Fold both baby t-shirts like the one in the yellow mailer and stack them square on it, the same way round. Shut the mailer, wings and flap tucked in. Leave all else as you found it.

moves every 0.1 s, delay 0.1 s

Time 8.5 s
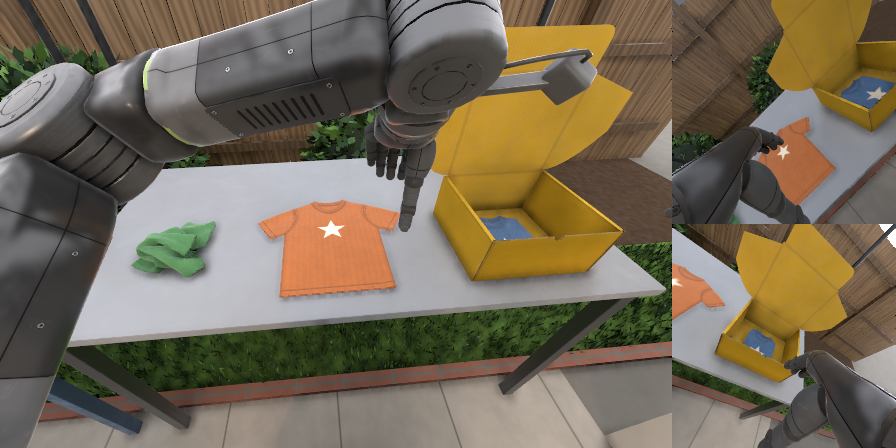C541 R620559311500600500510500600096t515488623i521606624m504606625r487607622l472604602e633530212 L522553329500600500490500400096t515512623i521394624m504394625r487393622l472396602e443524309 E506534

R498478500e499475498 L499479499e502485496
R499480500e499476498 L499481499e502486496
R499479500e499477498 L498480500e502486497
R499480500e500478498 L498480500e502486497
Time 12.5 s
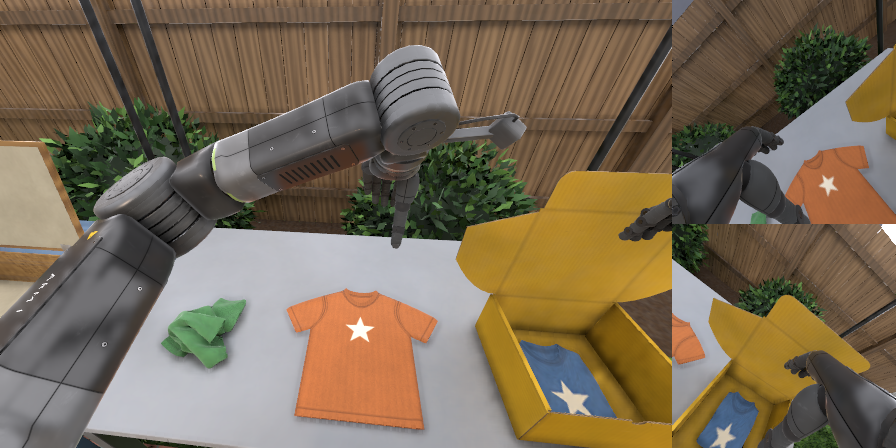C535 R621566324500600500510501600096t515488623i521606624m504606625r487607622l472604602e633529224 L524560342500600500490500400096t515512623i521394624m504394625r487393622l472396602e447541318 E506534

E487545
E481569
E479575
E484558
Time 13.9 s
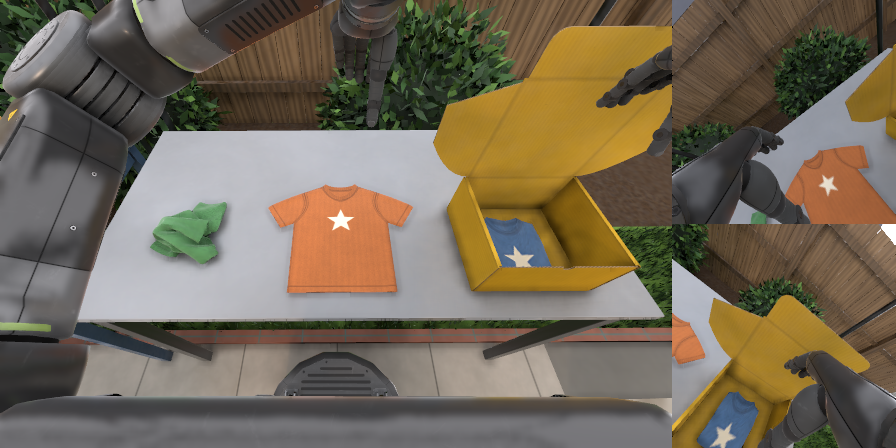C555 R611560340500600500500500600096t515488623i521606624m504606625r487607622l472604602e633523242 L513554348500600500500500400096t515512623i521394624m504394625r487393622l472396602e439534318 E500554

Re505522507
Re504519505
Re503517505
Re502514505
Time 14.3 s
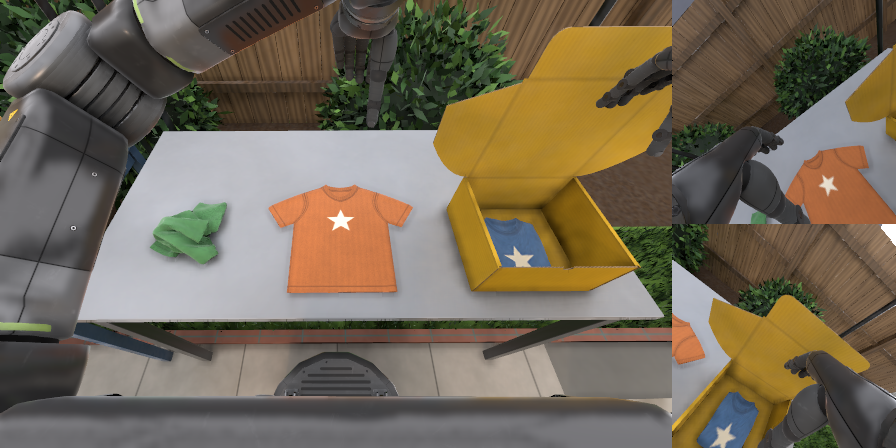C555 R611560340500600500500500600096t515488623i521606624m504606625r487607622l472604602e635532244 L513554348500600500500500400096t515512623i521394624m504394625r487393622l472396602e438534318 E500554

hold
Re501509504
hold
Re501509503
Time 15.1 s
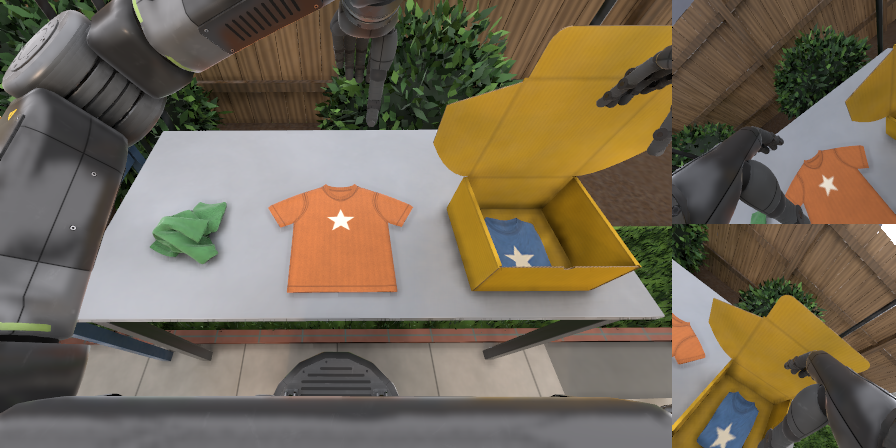C555 R611560340500600500500500600096t515488623i521606624m504606625r487607622l472604602e636539247 L512554348500600500500500400096t515512623i521394624m504394625r487393622l472396602e438534317 E500554

hold
hold
hold
hold
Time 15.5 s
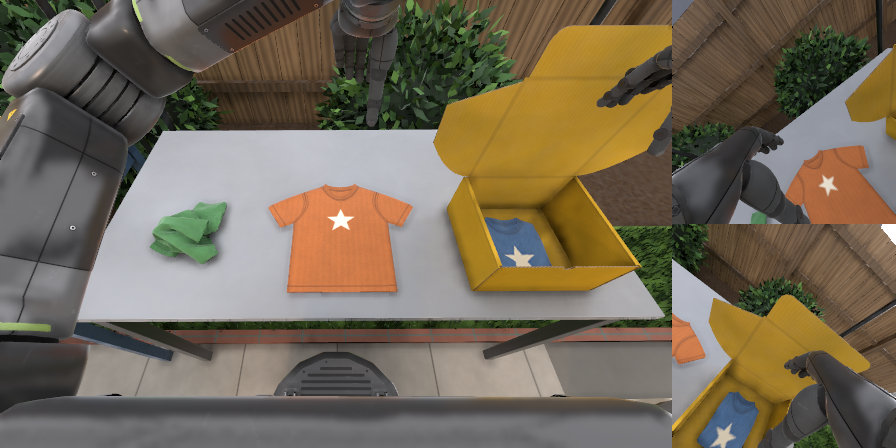C555 R611559340500600499500501600096t515488623i521606624m504606625r487607622l472604602e636541248 L513553348500600500500500400096t515512623i521394624m504394625r487393622l472396602e439534317 E500554

hold
R499499499
R501500497500501500500
R503502495499502500500
R505504493499503500500
R507506491498505500500
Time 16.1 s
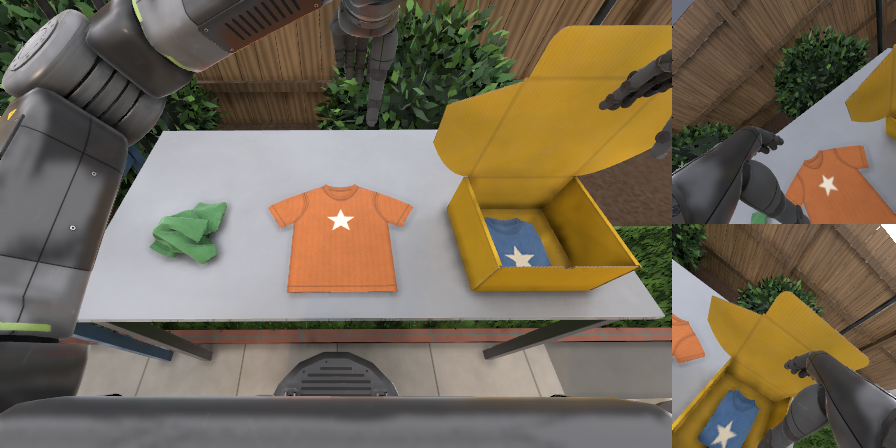C555 R612560339500600499502501600096t515488623i521606624m504606625r487607622l472604602e636541247 L513553348500600500500500400096t515512623i521394624m504394625r487393622l472396602e439534317 E500554

R509509488498506500500
R509511487498506500500
R509514485497506500500
R508516485497507501500
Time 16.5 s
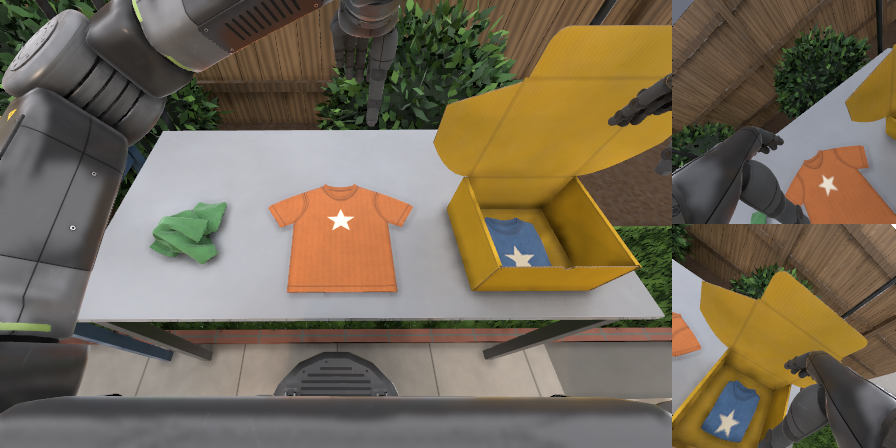C555 R616565334499600496510504599096t515488623i521606624m504606625r487607622l472604602e637544244 L513553348500600500500500400096t515512623i521394624m504394625r487393622l472396602e439534317 E500554

R506518485497508502500e500514488
R503521485496508503500
R499523486496507503500
R494524488496506503500
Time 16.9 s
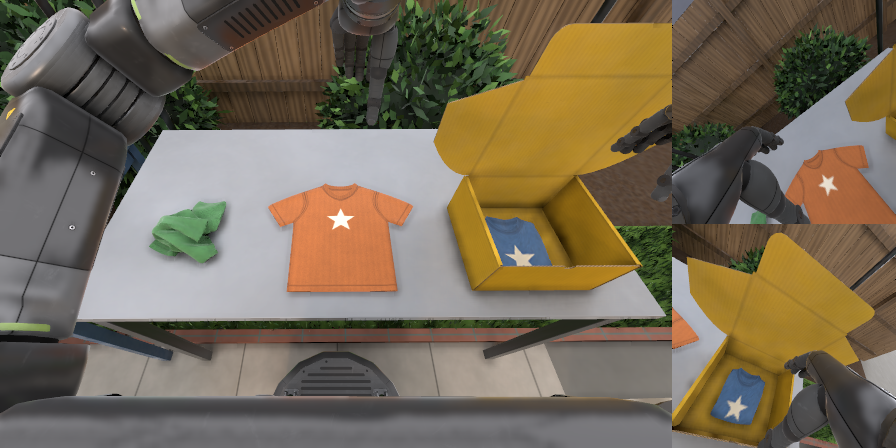C555 R619573328495599491521510597096t515488623i521606624m504606625r487607622l472604602e637549238 L512553348500600500500500400096t515512623i521394624m504394625r487393622l472396602e439534317 E500554

R489526490496505504500
R484526493497504504500e495547509 Le502500501
R478525496497503504500e492556516
R465526501498501505500e489561525
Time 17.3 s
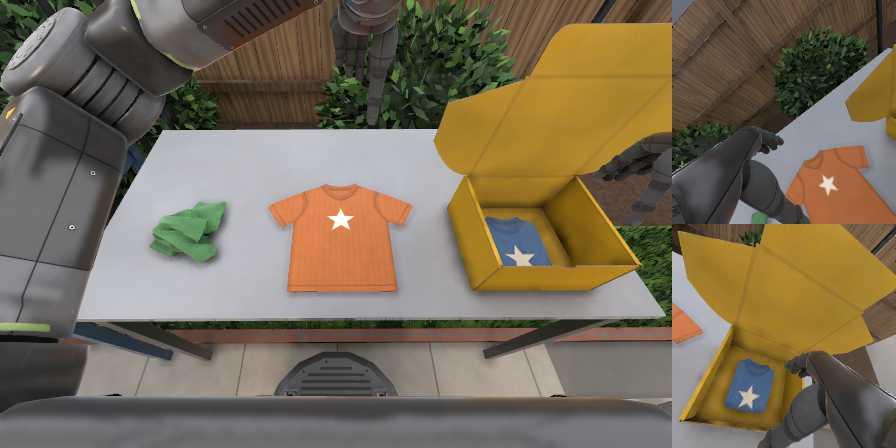C555 R617582323490599487528515595096t515488623i521606624m504606625r487607622l472604602e637554235 L512553348500600500500500400096t515512623i521394624m504394625r487393622l472396602e439534317 E500554

R449531507497499506500e486560535
R438530512497497505500e485554540
R433521515499495504500e483544544
R438512513500494502500e483532541
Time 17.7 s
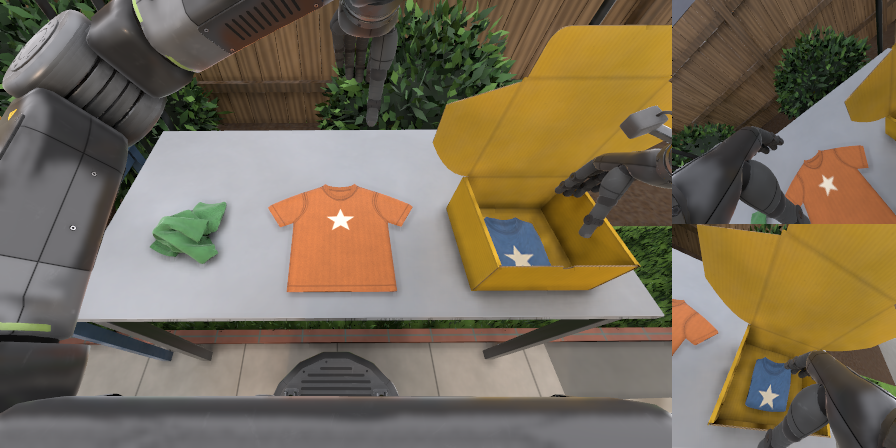C555 R602593325484597484527520594096t515488623i521606624m504606625r487607622l472604602e634572242 L512553348500600500500500400096t515512623i521394624m504394625r487393622l472396602e438534318 E500554

R447505510501494501500e485521534
R453500507502494500500
R454496506503494499500
R455493505504493498500e486505533
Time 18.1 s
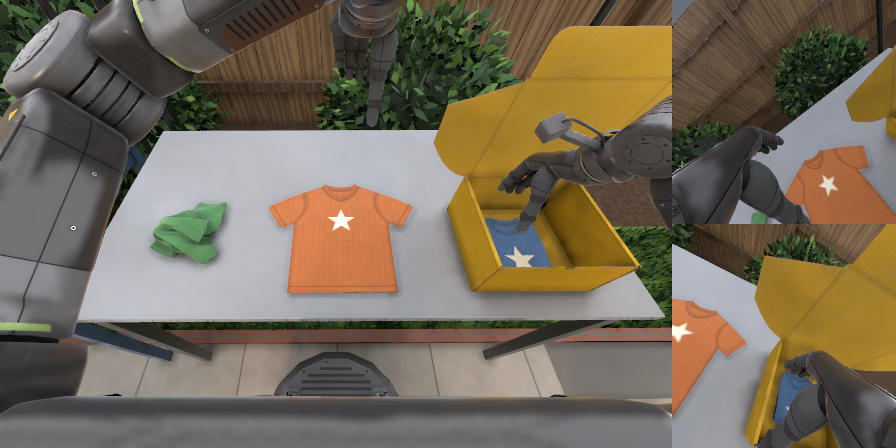C555 R580595329485598484519519596096t515488623i521606624m504606625r487607622l472604602e627582258 L513554348500600500500500400096t515512623i521394624m504394625r487393622l472396602e439534317 E500554

R456491504505493497500e487500531
R460490502505493497500e487497529
R463489501505494497500e487496528
R467490500505494496500e488494526
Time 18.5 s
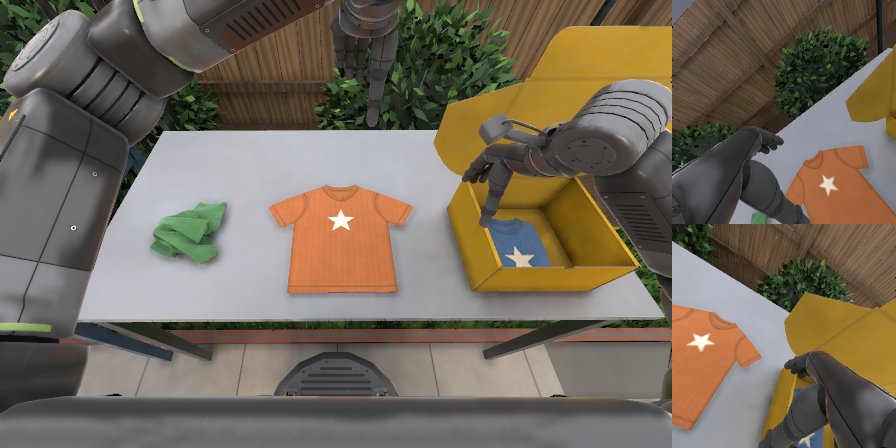C555 R563592331490599489510512599096t515488623i521606624m504606625r487607622l472604602e621583272 L513554348500600500500500400096t515512623i521394624m504394625r487393622l472396602e439534317 E500554

R471489499505495496500e488492524
R475490498505495496500e490492520
R480491498504496497500e491492516
R484493498503497497500e492493514
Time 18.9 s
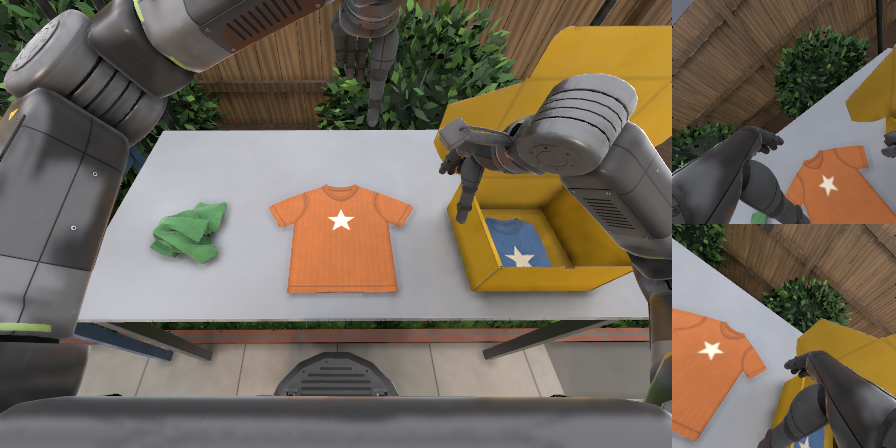C555 R552588331497600496503504600096t515488623i521606624m504606625r487607622l472604602e616580283 L513553348500600500500500400096t515512623i521394624m504394625r487393622l472396602e439534317 E500554

R487494498503498498500e494494511
R491495498502498499500e497496506
R495496498501499499500
hold
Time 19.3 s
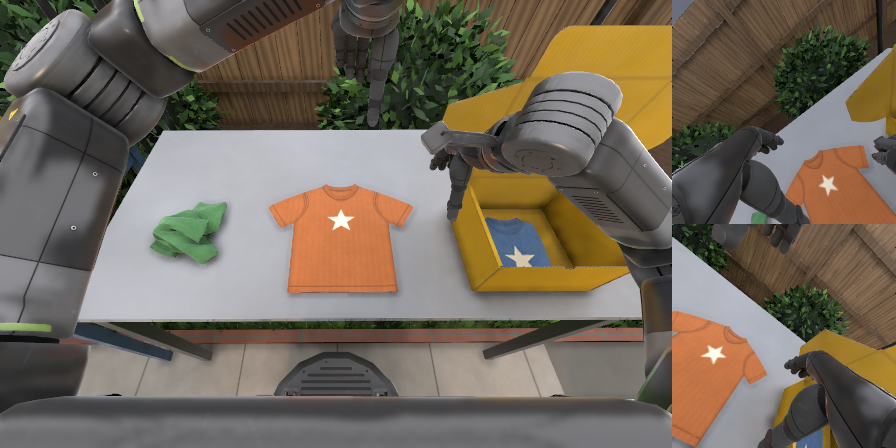C555 R548586331500600499500501600096t515488623i521606624m504606625r487607622l472604602e613577288 L513553348500600500500500400096t515512623i521394624m504394625r487393622l472396602e439534317 E500554

hold
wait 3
R498498499
R498498498
R498498498
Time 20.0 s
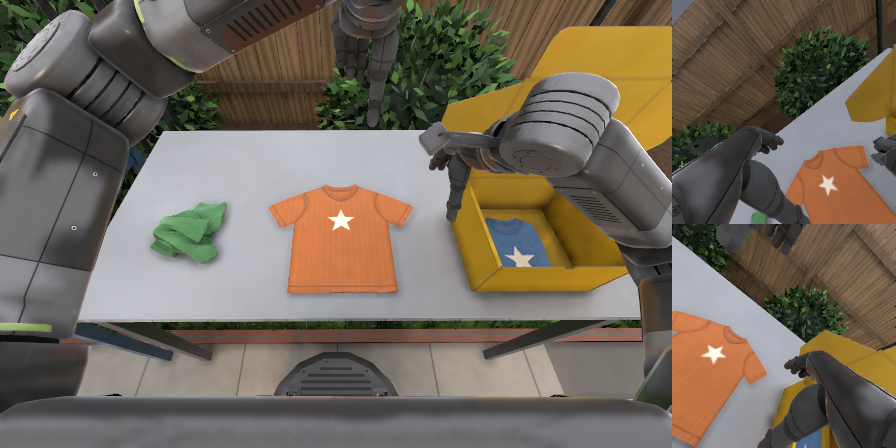C555 R547586331500600499500501600096t515488623i521606624m504606625r487607622l472604602e613577288 L513554348500600500500500400096t515512623i521394624m504394625r487393622l472396602e439534317 E500554

hold
hold
R498500500 L498500499m500501500r500501500
R495503504t500506501i500494501m500494500r500494500l500496502e503496501 L492506501t500494501i500506501m500506500r500506500l500504502e491499499
R492507508t500511501i500489501m500488500r500488500l500491504e503492502 L485512503t500489501i500511501m500512500r500512500l500509504e481497498
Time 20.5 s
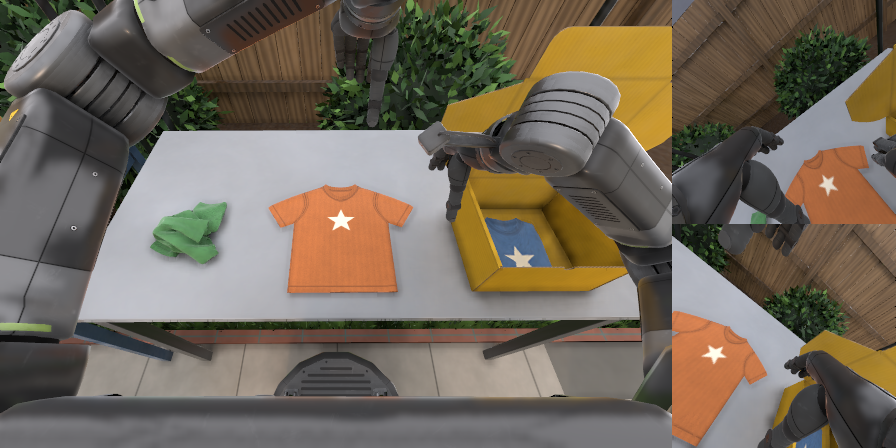C555 R547586331500600500500500600096t515488623i521606624m504606625r487607622l472604602e612577289 L513554348500600500500500400096t515512623i521394624m504394625r487393622l472396602e439534317 E500554

R491509511501500500500t500511501i500488501m500488500r500488500e502491502 L481516505t500489501i500512501m500512500r500512500e477496497
R490510511t500512500i500488500m500488500r500488500e501493502 L482516505t500488500i500512500m500512500r500512500l500504502e478497496
R491511511t500512500i500489500m500488500r500488500l501495503e498499503 L482517505t500488500i500512500m500512500r500512500l501505503e480503497
R491511512t500512500i500489500m500488500r500488500l501490503e494504505 L482518505t500488500i500511500m500512500r500512500l501510503e481509498
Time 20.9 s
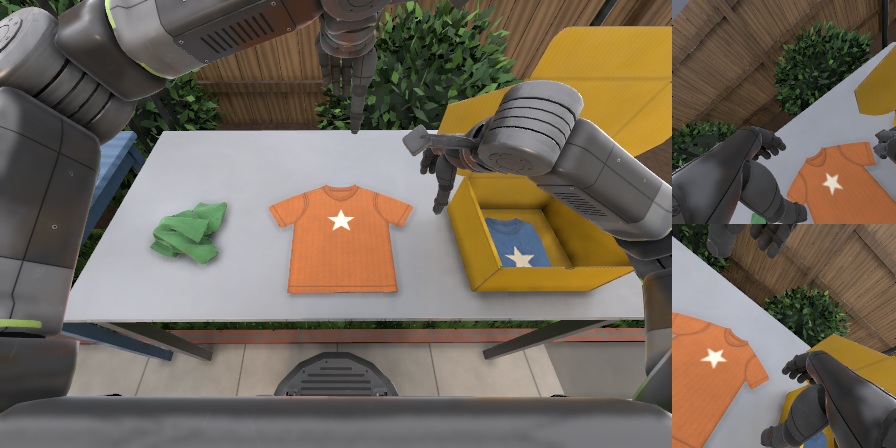C555 R544590335500600500500500600077t515500624i521592626m504593625r488593622l472596606e613574290 L507560350500600500500500400077t515500624i521408626m504407625r488407622l472404606e430533316 E500554

R491512513t500505500i500499500m500499500r500494500 L481520506t500495500i500501500m500501500r500506500l501510503
R491513514t501515499i500493500m500497500r500496500l500491501 L481521507t500485499i500506500m500503500r500504500l500509501
R490514514t500503500i500497500m500497500 L481522507t500497500i500503500m500503500
R490515514t500507500i500495500 L481523507t500493500i500505500m500504500
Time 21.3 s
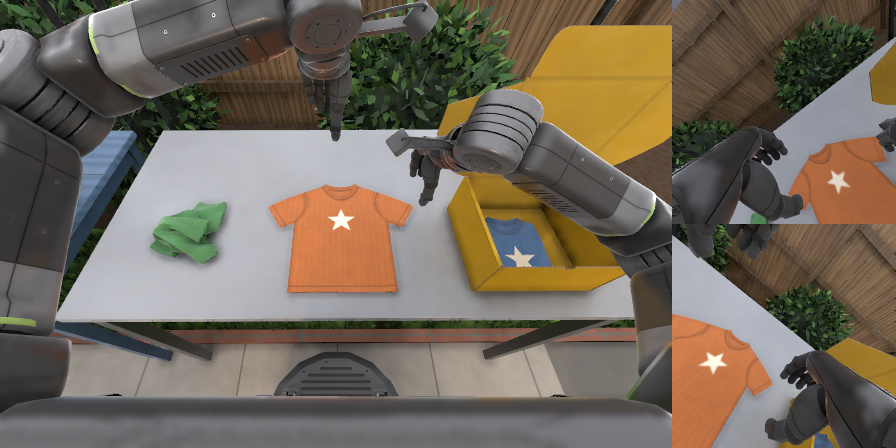C555 R540595341500600500500500600058t515512624i521584626m504585625r488583622l473585609e610576292 L499569353500600500500500400057t515488624i521416626m504415625r488417622l473415609e422538315 E500554

R491515515t499496500i500500499 L481525508t500504500i500501500m500503500
R492516516i500501500 L481526509m500501500
R492517516i500501500 L483527509i500499500
R493517517 L484528509
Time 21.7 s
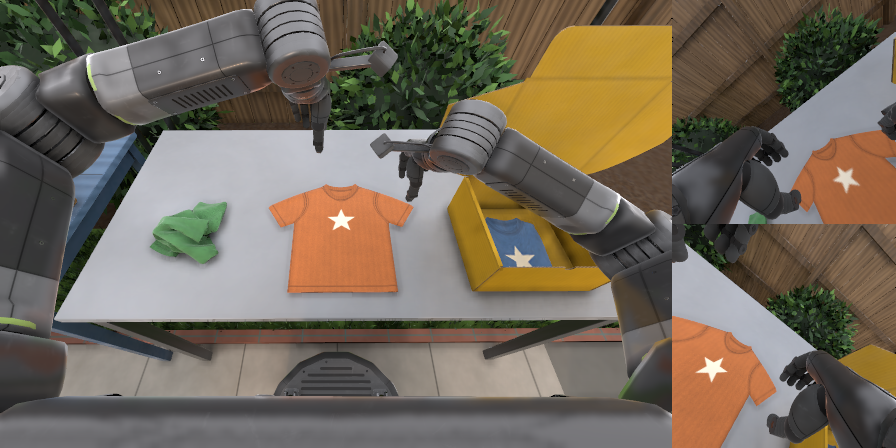C555 R537601347500600500500500600049t515516624i521580625m504581625r488581622l473583609e606579294 L493578357500600499500499400049t515484624i521420626m504419625r488419622l473417609e415545313 E500554

R494518517 L485530509501498500500
R495519517 L486530510501497499500
R496519517501502500500e489512501 L487531510500497500500
R496519518501503500500 L488531511500497500500
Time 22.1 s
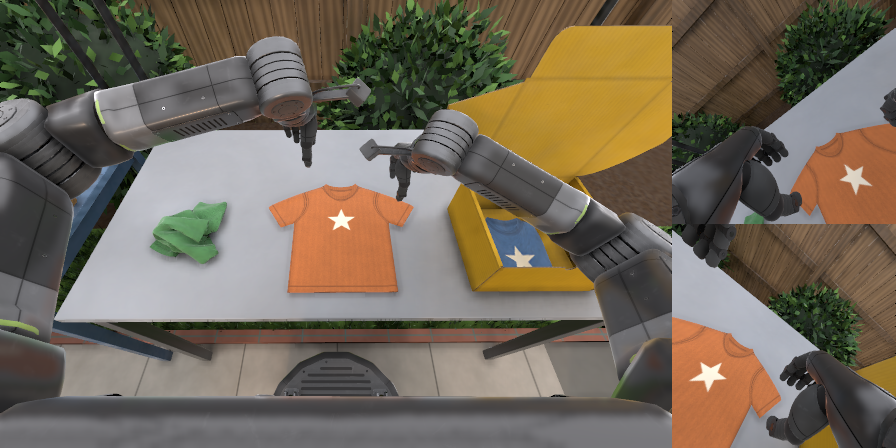C555 R535611355500600500500500600052t515513624i521581625m504581625r488581622l472583609e602583295 L486592362500600500502500400052t515487624i521420626m504420625r488419622l473417609e411552311 E500554

R497519518501504500500 L489531511500497500500
R497518517501504500500 L489532511500497500500
R497518516500503500500 L490531511501497500500
R497518516500503500500 L491530512501497500500
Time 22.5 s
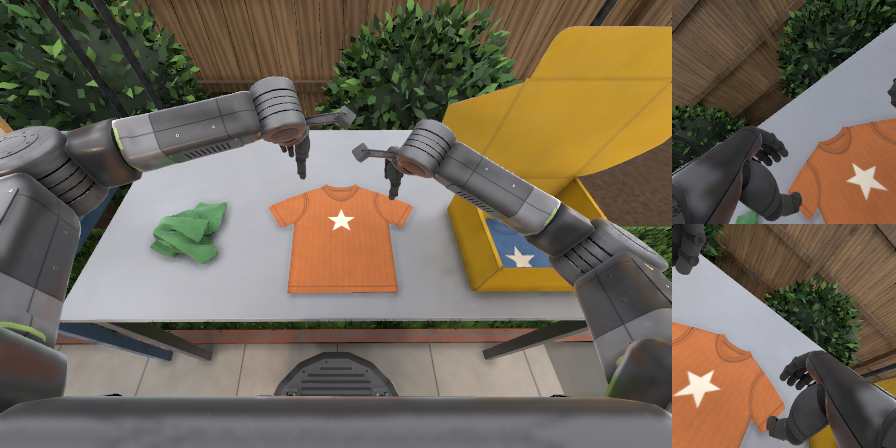C555 R533619363500600500505500600052t515513624i521581625m504581625r488581622l472583609e597587296 L481606367500600499506499400052t515487624i521420626m504420625r488419622l473417609e409560310 E500554

R498518516501503500500 L493529512500497500500
R499517515501503500500 L494528511500497500500
R499516514500503501500 L494527510501497500500
R500515513500503500500 L495526510501497500500
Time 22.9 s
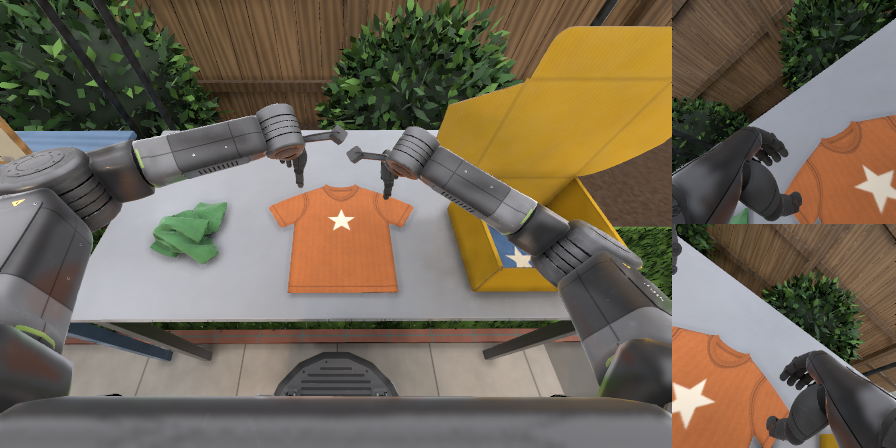C555 R532627370500600500509500600052t515513624i521581625m504581625r488581622l472583609e593590297 L478619372500600499510499401052t515487624i521420626m504420625r488419622l473417609e410566309 E500554

R500514512501503500500 L496524510500497500500e507509501
R500514512501503500500 L497524510e508508501
R500514512 L498523509501498500500e508510500
R500513512500502500500 L498523509501498500500e509511500
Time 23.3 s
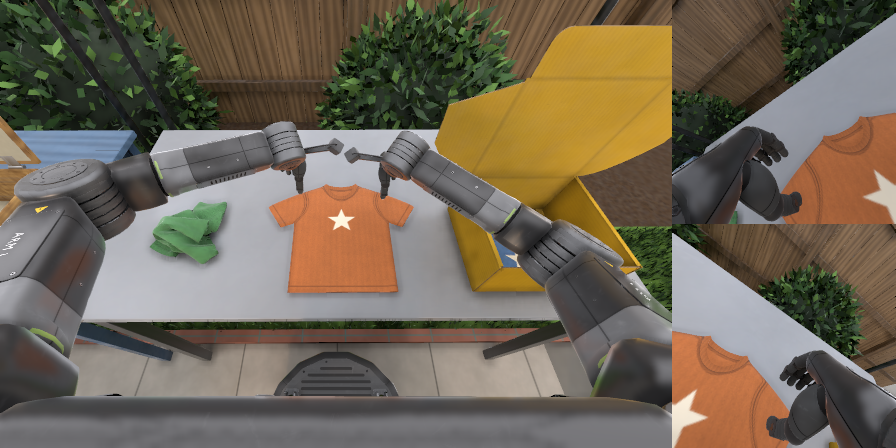C555 R532634376500600500513500599052t515513624i521581625m504581625r488581622l472583609e588592298 L476630377500600499514499401052t515487624i521420626m504420625r488419622l473417609e413571309 E500554

R502513510500502500500 L498522509501498500500
R501511509501502500500 L499519508500498500500
R501507506 L500511504
hold
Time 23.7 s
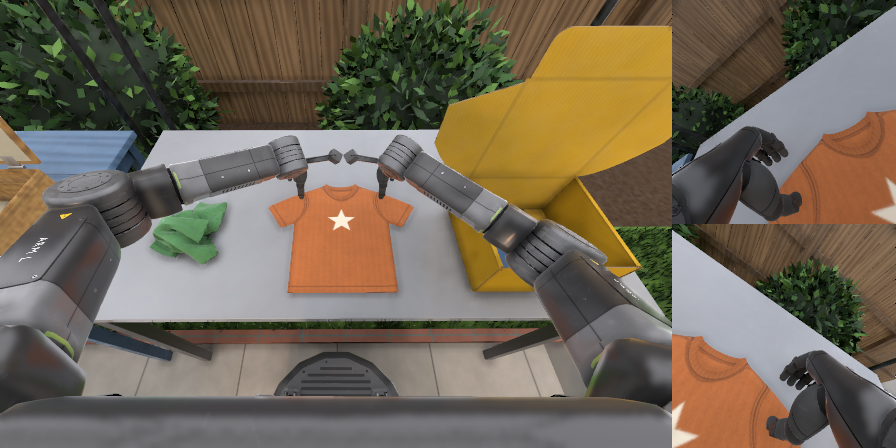C555 R533639380500600500516500599052t515513624i521581625m504581625r488581622l472583609e585593299 L475639380500600500517500401052t515487624i521420626m504420625r488419622l473417609e417575309 E500554

R500498499 L499499499
hold
hold
hold
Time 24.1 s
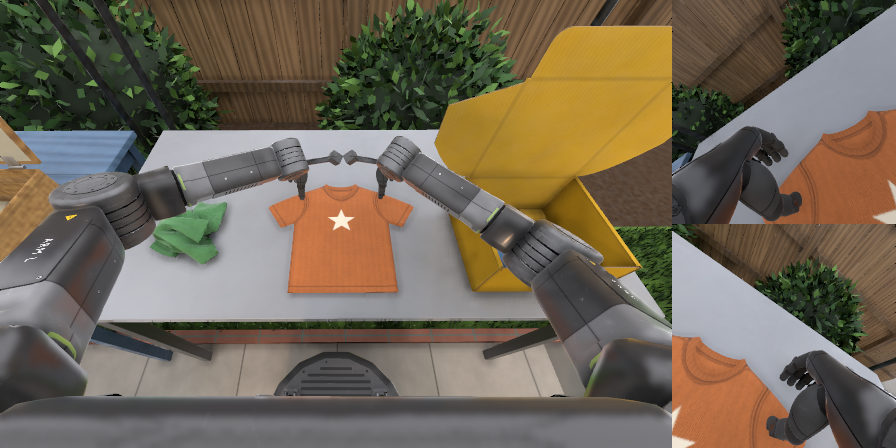C555 R533640382500600501516499599052t515513624i521581625m504581625r488581622l472583609e584593299 L475641381500600500517500402052t515487624i521420626m504420625r488419622l473417609e417576309 E500554

R501499499
L500498499
hold
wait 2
R500507499t500503500i500497500m500497500r500497500l500497500 L500507498t500497500i500503500m500503500r500503500l500503500
